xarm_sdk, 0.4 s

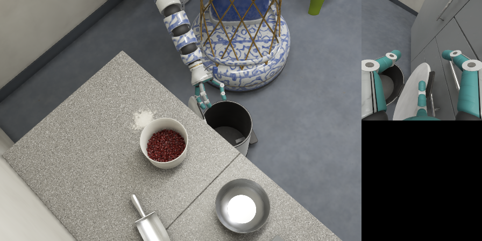R 635 -173 643, 83 37 -42, 43 -90 7, 92, tips 0 -54 147, 46 27 147, -46 28 147. Camera 1417 -188 2299, -39 -6 -92, 1 100 -7
arm.set_servo_cartesian([635.4, -172.6, 643.3, 170.2, -64.7, 34.6])
arm.set_gripper_position(548)
arm.move_thumb(0.0, -54.3, 146.8)
arm.move_index(46.5, 26.7, 146.7)
arm.move_middle(-45.9, 27.5, 146.6)

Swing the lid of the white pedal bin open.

arm.set_servo_cartesian([647.9, -202.7, 645.9, 168.9, -65.6, 35.4])
arm.set_gripper_position(551)
arm.move_thumb(0.0, -54.0, 147.0)
arm.move_index(46.8, 26.7, 146.7)
arm.move_middle(-46.1, 28.2, 146.5)
